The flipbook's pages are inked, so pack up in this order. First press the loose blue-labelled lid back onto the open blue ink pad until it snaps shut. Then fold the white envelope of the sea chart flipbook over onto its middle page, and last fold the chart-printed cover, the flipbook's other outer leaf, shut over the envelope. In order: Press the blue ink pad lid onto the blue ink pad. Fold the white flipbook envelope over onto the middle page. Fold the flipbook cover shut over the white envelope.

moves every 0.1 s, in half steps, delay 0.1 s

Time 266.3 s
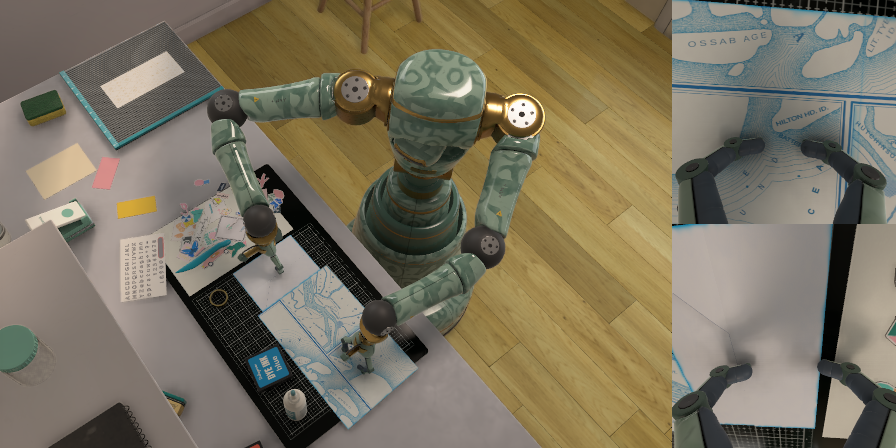C561 R462840411504600495438507578046t500472585i500529586e443780472 L507841352473594479438500579024t500517584i500482584e572795396

R504476498 Lt500504503
R506472498498500500500i500498499 L502506506t500504503
R506468496 L500506506t500504503
R508464494498500498500i500496498 Lt500505503
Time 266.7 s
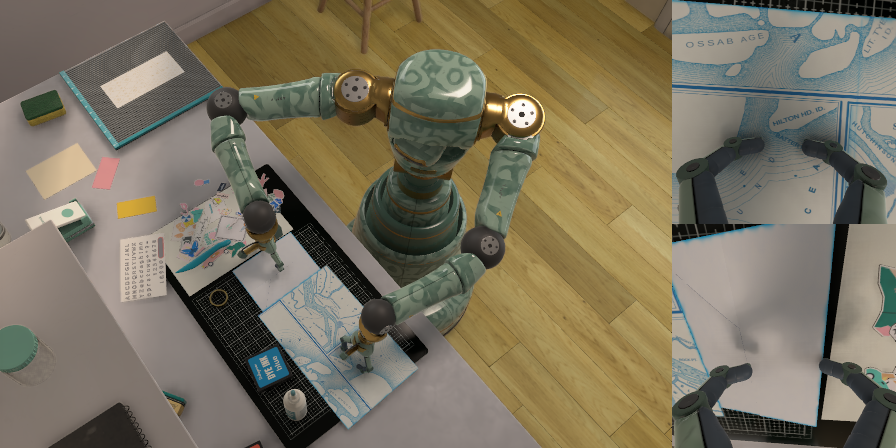C561 R462835410504600494438507578047t500472585i500530586e443779472 L507841353473594479438500579026t500518584i500481585e572795396

R510460490496500496500e498486494 L500508506i500497503
R514458486494500496500i500496497 L500508508
R517456480494500496500i500495497 L500508508i500498503
R521456477494500496500 L500508508i500500503
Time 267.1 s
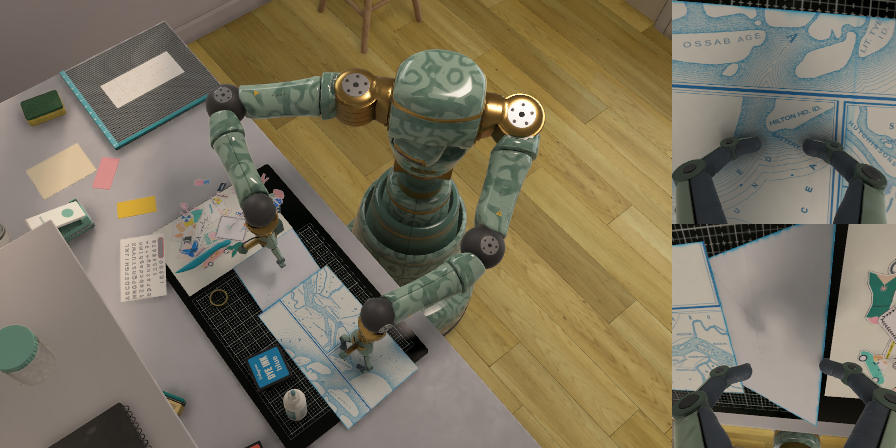C561 R464826408507599491439512578046t500472585i500530586e443776471 L506841353473594478438500579029t500519585i500479585e572795396

R525458473492500494500i500494497 L498508508t500499500i500505500
R527462471492500494500 Lt500494497i500511496
R529466469492500494500 L500508506t500490495i500515492
R531468465490500494500i500499500 Lt500493497i500511495
